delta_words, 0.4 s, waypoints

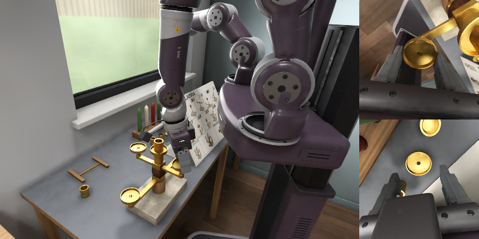R -26 519 987, 0 100 0, 97 0 25, 68. L 28 387 501, 20 98 6, -25 0 97, 54. Base. Camera 582, 2 44 90, 100 -5 0

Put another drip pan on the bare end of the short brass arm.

R left 1 L right 1 down 9 tipaway 0 close 10 B500500500
